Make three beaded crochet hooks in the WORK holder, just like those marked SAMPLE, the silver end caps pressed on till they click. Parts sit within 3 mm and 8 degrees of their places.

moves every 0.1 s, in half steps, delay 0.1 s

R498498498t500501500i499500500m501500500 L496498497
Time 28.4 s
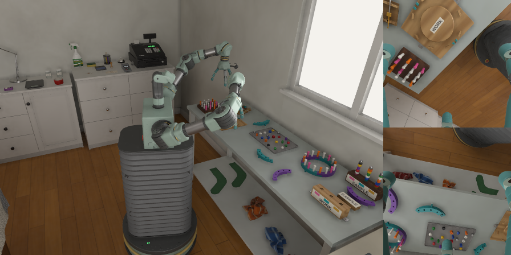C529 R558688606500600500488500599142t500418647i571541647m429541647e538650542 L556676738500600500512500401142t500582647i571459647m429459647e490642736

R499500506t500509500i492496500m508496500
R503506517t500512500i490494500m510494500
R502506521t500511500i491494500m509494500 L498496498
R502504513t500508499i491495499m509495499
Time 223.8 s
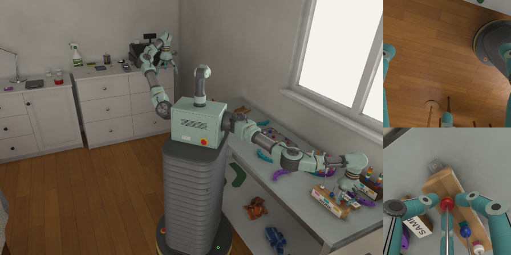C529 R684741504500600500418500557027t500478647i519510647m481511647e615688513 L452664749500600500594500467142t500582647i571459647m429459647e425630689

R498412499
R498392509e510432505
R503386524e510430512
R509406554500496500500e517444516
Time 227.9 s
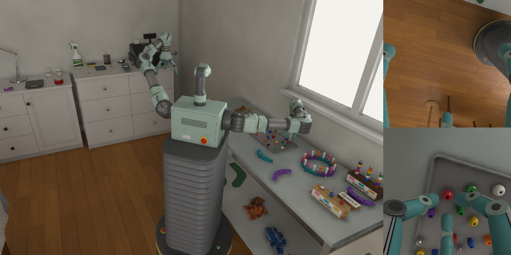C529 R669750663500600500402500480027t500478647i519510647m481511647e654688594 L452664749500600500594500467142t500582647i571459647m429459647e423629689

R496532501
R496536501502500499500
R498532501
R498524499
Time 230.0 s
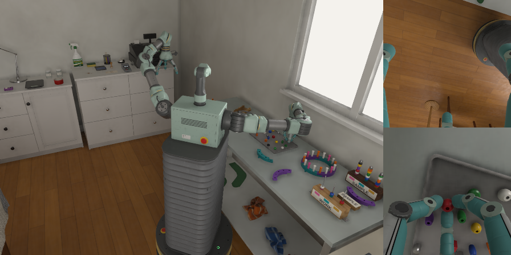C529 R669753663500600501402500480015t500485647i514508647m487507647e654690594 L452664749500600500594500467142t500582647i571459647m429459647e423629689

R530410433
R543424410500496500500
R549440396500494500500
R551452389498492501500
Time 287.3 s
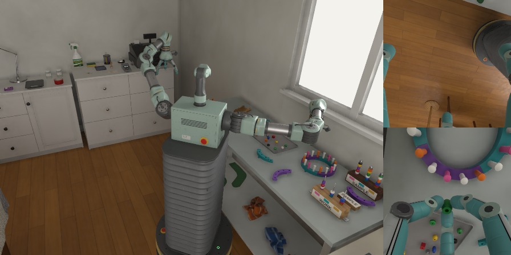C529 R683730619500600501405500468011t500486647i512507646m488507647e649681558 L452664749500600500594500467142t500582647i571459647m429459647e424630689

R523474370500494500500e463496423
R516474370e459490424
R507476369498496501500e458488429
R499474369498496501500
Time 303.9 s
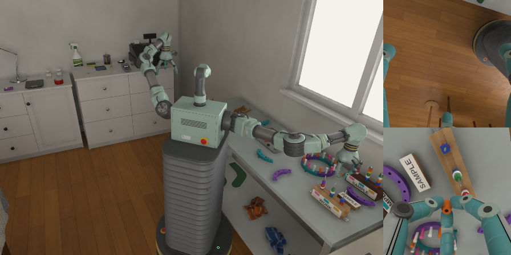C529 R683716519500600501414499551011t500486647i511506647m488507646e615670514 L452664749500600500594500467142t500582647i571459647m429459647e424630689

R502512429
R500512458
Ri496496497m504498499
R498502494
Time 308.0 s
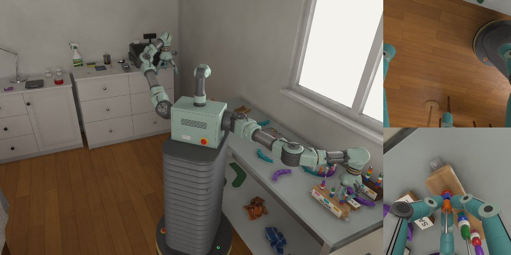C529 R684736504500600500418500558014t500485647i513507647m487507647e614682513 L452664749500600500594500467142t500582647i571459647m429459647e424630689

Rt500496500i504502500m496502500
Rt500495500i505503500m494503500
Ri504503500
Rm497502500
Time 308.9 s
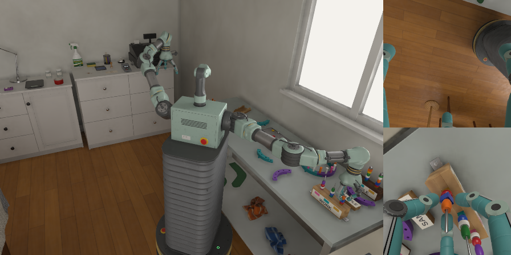C529 R684735504500600500418500558027t500479647i519511647m481511647e614682513 L452664749500600500594500467142t500582647i571459647m429459647e424630689

R498404507
R502410541500496500500
R506436584500492500500e507466510
R508468614500482500500e514490511
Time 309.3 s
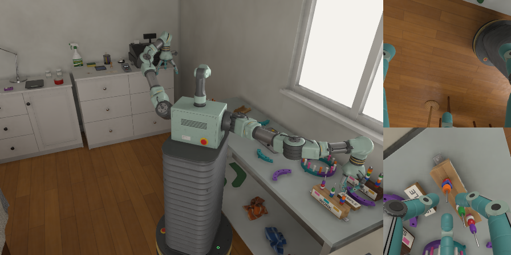C529 R684721506501600500418500557027t500479647i519511647m481511647e615673514 L452664749500600500594500467142t500582647i571459647m429459647e425630689

R510488626500476500500e523506514
R508502629500472500500
R509510631500474500500
R509514631500476500500
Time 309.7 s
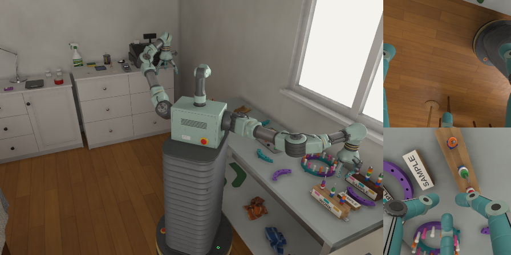C529 R686717527500600500411501546027t500479647i519511647m481511647e618672516 L452664749500600500594500467142t500582647i571459647m429459647e424630689

R509514631502476499500e546520537
R507514631502476499500e547522540
R505514630502478499500e554522549
R503516630500478500500e553516553
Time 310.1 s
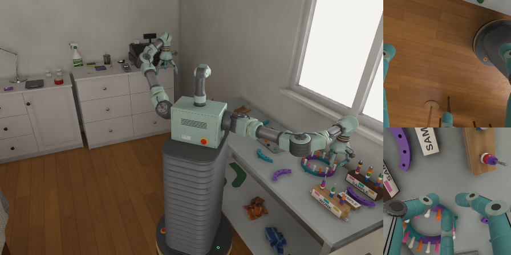C529 R688720551501600500405501533027t500479647i519511647m481511647e625675522 L452664749500600500594500467142t500582647i571459647m429459647e424630689

R498516630500476500500e552516556
R492514629502476499500e550514558
R488514629502476499500e549516561
R481516628502476499500
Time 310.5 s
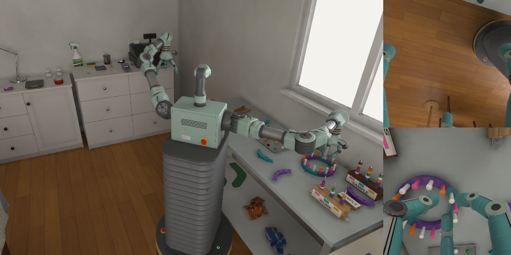C529 R689724574500600500402501519027t500479647i519511647m481511647e634678531 L453664749500600500594500467142t500582647i571459647m429459647e424630689

R475516628500474500500
R469518628500474500500
R464518625500474500500
R459516623502474499500
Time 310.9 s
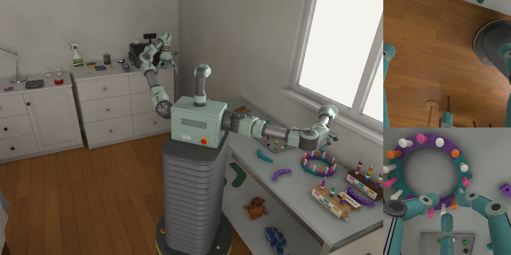C529 R685727597500600500400500503027t500479647i519511647m481511647e642680542 L452664749500600500594500467142t500582647i571459647m429459647e424629689

R452516620502474499500
R445516618502474499500
R441516617500476500500
R436516615500476500500
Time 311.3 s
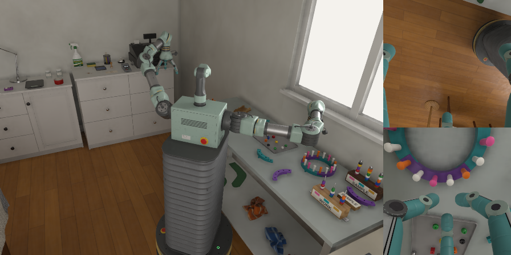C529 R678731619501600500401501488027t500479647i519511647m481511647e648681555 L452664749500600500594500467142t500582647i571459647m429459647e424629689

R431518612500474500500
R430518610502474499500
R430520610502472499500
R431526608501470502500
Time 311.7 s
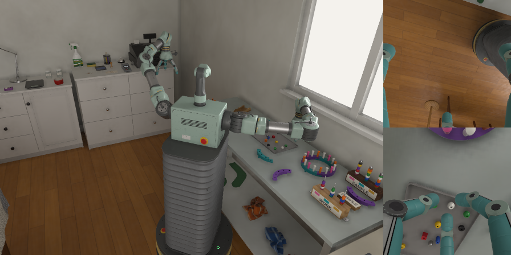C529 R666735639501600500404501472027t500479647i519511647m481511647e653683571 L452664749500600500594500467142t500582647i571459647m429459647e424629689

R431534606501468502500e510510605
R438546595500474500500e503514595
R447554582502484499500
R464554554
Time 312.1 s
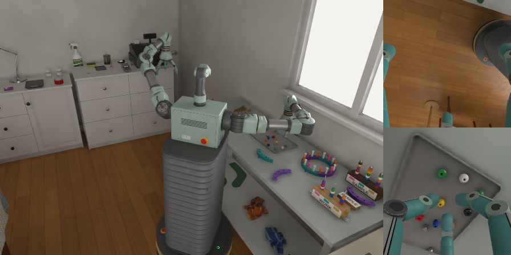C529 R654741658500600500410500455027t500479647i519511647m481511647e655685588 L452664749500600500594500467142t500582647i571459647m429459647e424629689

R479546529
R490526509
R496510501
hold
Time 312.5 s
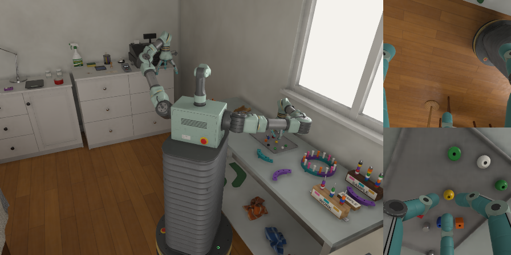C529 R650750666500600500412500453027t500479647i519511647m481511647e654689595 L452664749500600500594500467142t500582647i571459647m429459647e424629689

hold
hold
R495508497
R493520496
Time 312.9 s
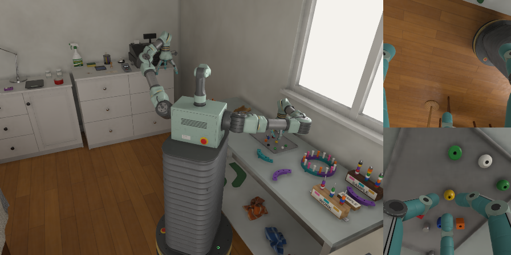C529 R650750666500600500412500453027t500479647i519511647m481511647e654689595 L452664749500600500594500467142t500582647i571459647m429459647e424629689

R493534496
R495538497
R497534497
R499524498500500500500
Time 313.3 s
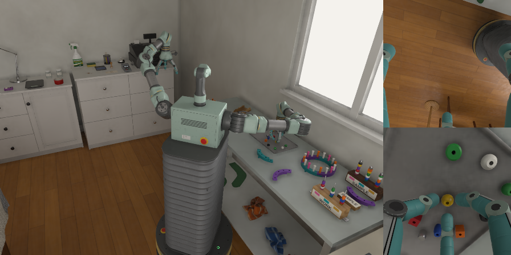C529 R649757666500600500412500453027t500479647i519511647m481511647e654691595 L452664749500600500594500467142t500582647i571459647m429459647e424629689

R499512498
hold
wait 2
Rt500506500i495497500m505497500
hold
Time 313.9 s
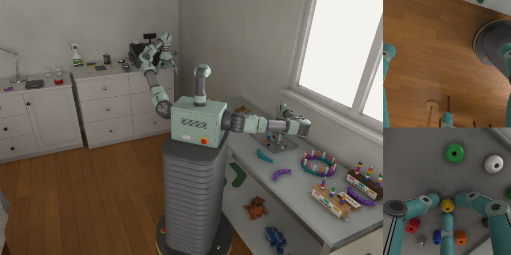C529 R649759666500600500412500453027t500479647i519511647m481511647e654692596 L452664749500600500594500467142t500582647i571459647m429459647e424629689

Rt500506500i495497500m506497500
Rt500506500i495497500m506497500
Rt500501500i497498500m502499500
Rt500503498i495497497m505497497
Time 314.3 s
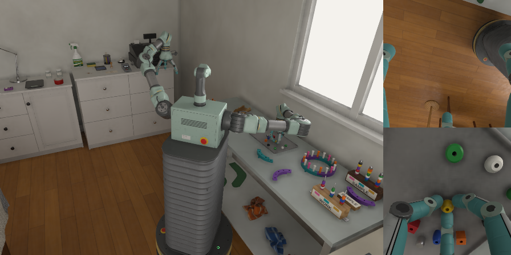C529 R649759666500600500412500453016t500485647i514508647m486508648e654692596 L452664749500600500594500467142t500582647i571459647m429459647e424629689

R499490498t500503497m506497496
R499472498t500504498m505497497
R502444493
R511416480
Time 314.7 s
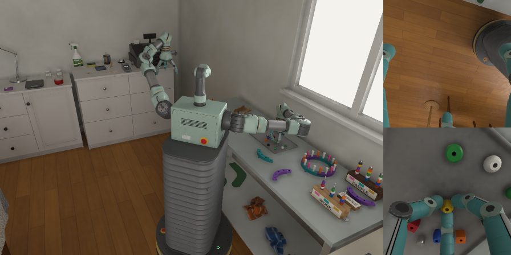C529 R649757666500600500412500453015t500485647i514507647m486508647e654692595 L452664749500600500594500467142t500582647i571459647m429459647e424629689

R525406457
R542410431
R555426411
R564442400498502501500
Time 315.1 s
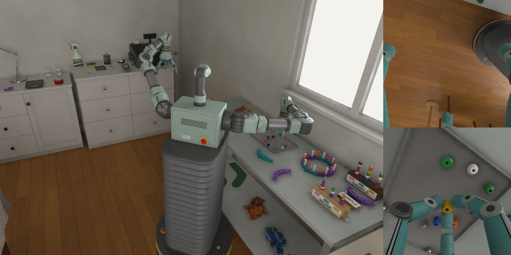C529 R654741658500600500412501453015t500485647i514507647m486508647e655684585 L452664749500600500594500467142t500582647i571459647m429459647e424629689

R567454395
R569464392
R567468389500502500500
R564470385
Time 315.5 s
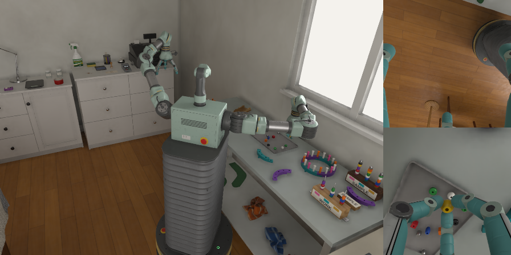C529 R665734642500600500411500454015t500485647i514507647m486508647e653682573 L452664749500600500594500467142t500582647i571459647m429459647e424629689

R557470381
R548472378
R538472374499502498500
R529472373e466498420
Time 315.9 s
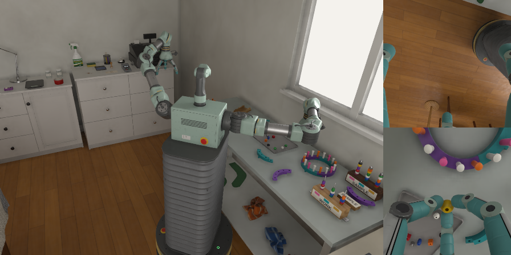C529 R676729621500600500411500454015t500485647i514507647m486508647e649681557 L452664749500600500594500467142t500582647i571459647m429459647e424630689

R521470371e460498420
R514472371498502501500e457496423
R506472369e450490421
R497474368498502501500e446488422
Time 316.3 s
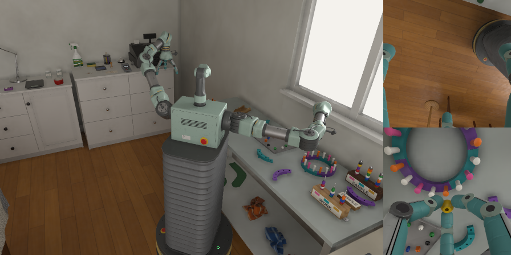C529 R681724596500600500410500456015t500485647i514507647m486508647e639680538 L452664749500600500594500467142t500582647i571459647m429459647e424630689

R488474368
R482474368500502500500
R478474369
R476474369e428476433
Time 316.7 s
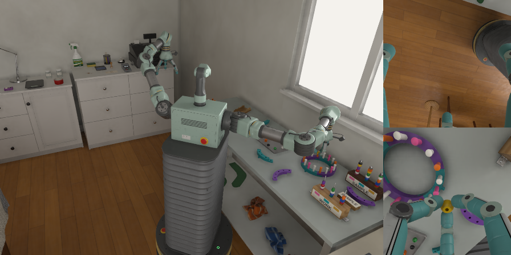C529 R679720572500600500410500456015t500485647i514507647m486508647e628677524 L452664749500600500594500467142t500582647i571459647m429459647e424629689

R474476370e428478440
R474480370e430484445
R475484372498502501500
R475490378
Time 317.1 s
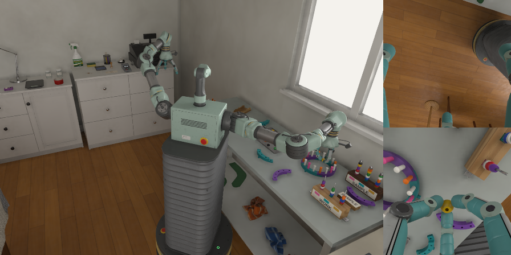C529 R675716549500600500410500457015t500485647i514507647m486508647e615674513 L452664749500600500594500467142t500582647i571459647m429459647e424629689

R478500398
R484510425
R491512457
R496508480
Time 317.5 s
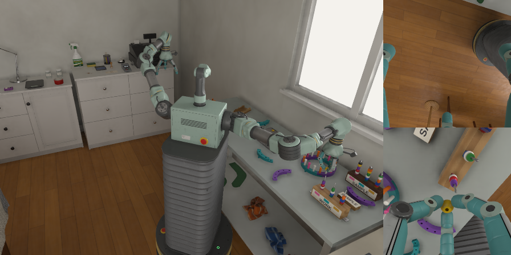C529 R672717534500600500410500457015t500485647i514507647m486508647e608672509 L452664749500600500594500467142t500582647i571459647m429459647e424630689

hold
hold
R498498499
R498498499502500499500
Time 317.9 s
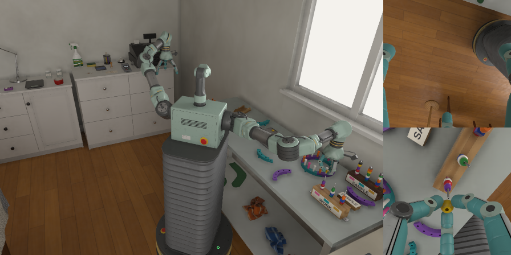C529 R672718531500600499410500457015t500485647i514507647m486508647e607672509 L452664749500600500594500467142t500582647i571459647m429459647e424630689

hold
hold
R497506497
R496516495500502500500e497520497
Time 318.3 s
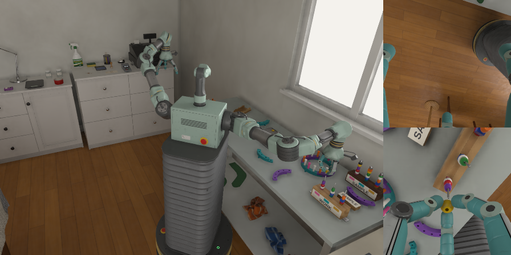C529 R672718531500600500410500457015t500485647i514507647m486508647e607673509 L452664749500600500594500467142t500582647i571459647m429459647e424630689

R497520497
R496518499
R496514501
R494514500
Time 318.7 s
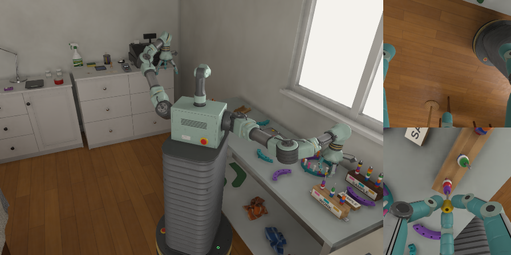C529 R671722531500600500409500458015t500485647i514507647m486508647e606676508 L452664749500600500594500467142t500582647i571459647m429459647e424630689

R496510499
hold
hold
hold
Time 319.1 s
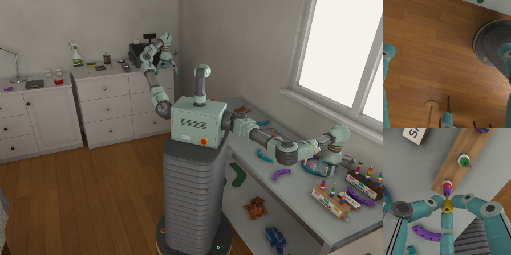C529 R671724531500600500409500458015t500485647i514507647m486508647e606677508 L452664749500600500594500467142t500582647i571459647m429459647e424630689

R498514499
R499528498
R499538498
R499534498
R498522499
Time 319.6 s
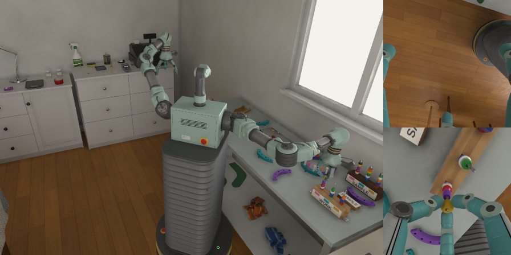C529 R671728531500600500409500458015t500485647i514507647m486508647e606680508 L452664749500600500594500467142t500582647i571459647m429459647e424630689

hold
R498500499t500504498i496498498m504496498
hold
hold
